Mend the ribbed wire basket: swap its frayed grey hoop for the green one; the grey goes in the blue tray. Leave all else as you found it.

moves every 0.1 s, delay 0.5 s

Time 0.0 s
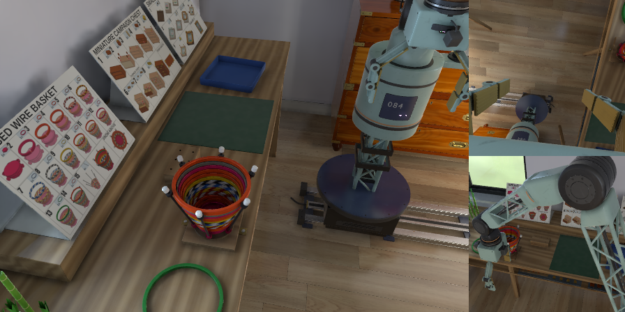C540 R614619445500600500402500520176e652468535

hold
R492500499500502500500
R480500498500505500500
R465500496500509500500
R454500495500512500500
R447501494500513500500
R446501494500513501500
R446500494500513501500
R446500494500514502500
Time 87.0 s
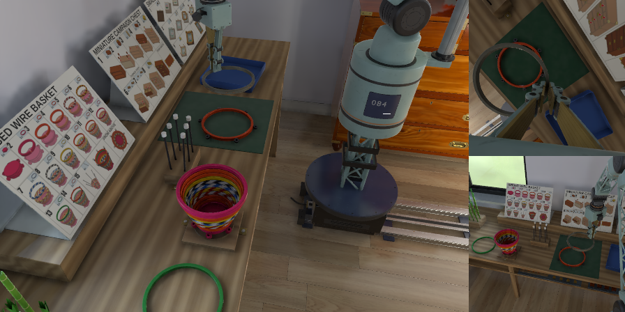C540 R486661581501600498444503583008e564488590

R503510555
R504510555
R504510556
R503510556
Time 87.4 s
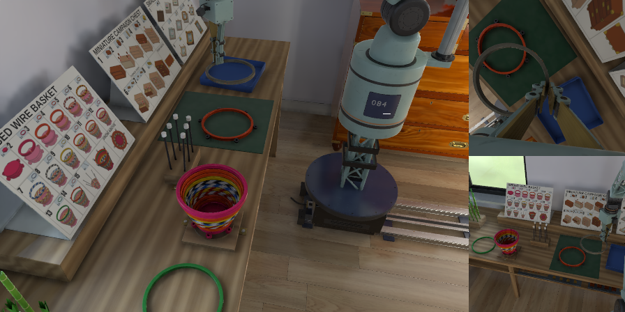C540 R488666608501600497444503583008e562490604

R503510556
R503510555
R503513554
R502518550
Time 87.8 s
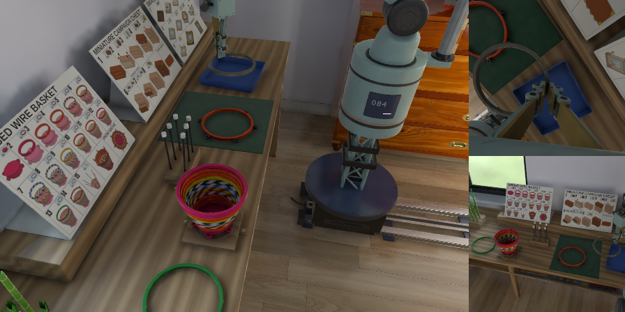C540 R489670628501600498444503583008e560492618

R501528536501501500500
R500535519
R499534507
R500525501
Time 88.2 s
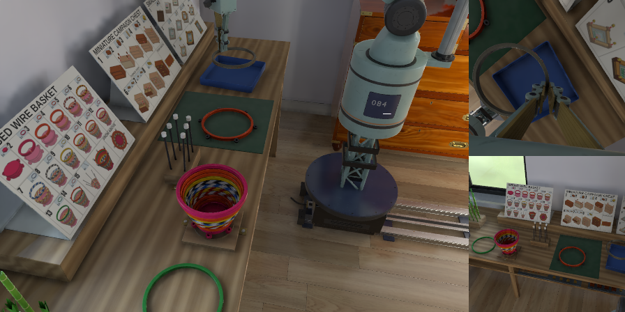C540 R491675654501600497444503583008e559496632

R500513499
hold
hold
hold
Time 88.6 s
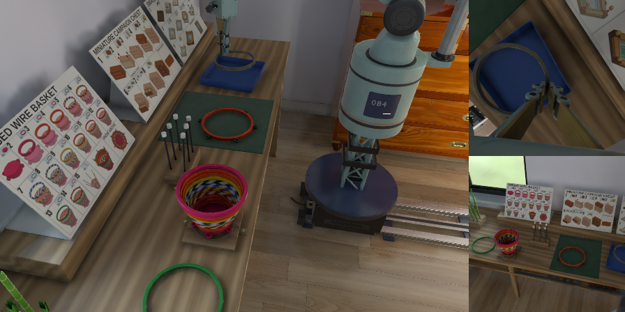C540 R491687662502600497445503584008e552505641

R499506496
R498512493
R498517494
R500518498
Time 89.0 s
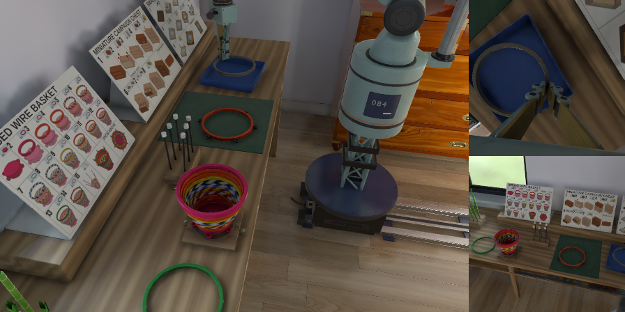C540 R491690662501600499445502584008e550507641

R500517500
R500515501
R500511500
R500507500
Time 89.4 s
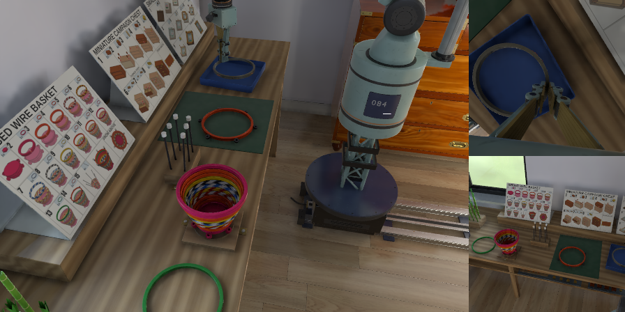C540 R491695660502600499445502584008e547510640

hold
hold
R500500500
hold
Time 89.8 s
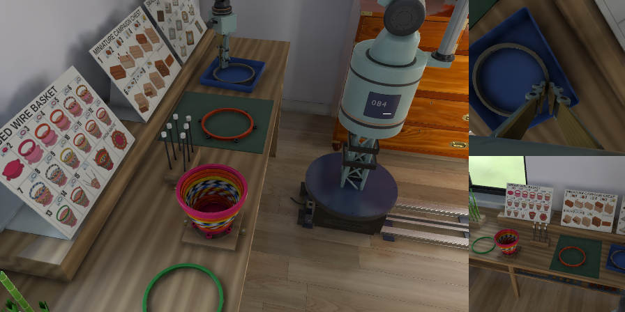C540 R491702660501600498445502583008e544514642

hold
hold
R500500500500500500514
hold
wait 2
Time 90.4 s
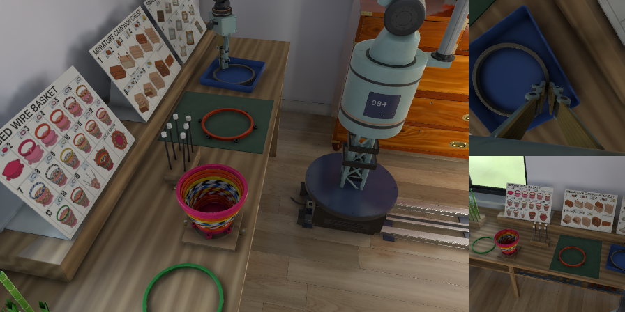C540 R491702660501600499445502584008e544514642

hold
hold
R500488500500500500505
R501474500
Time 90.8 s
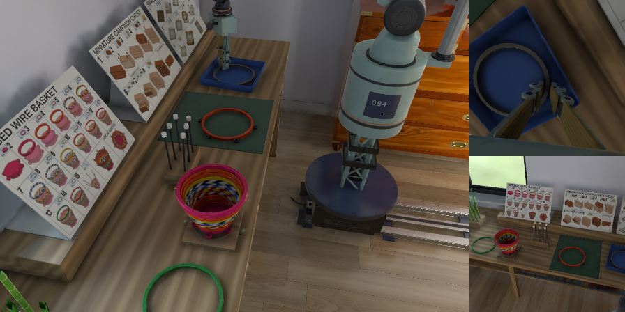C540 R491702660501600499445502584022e544514642

R501458499
R500451496500499500500
R500449487500498499500
R500453476500497499500
R500464463500495499500
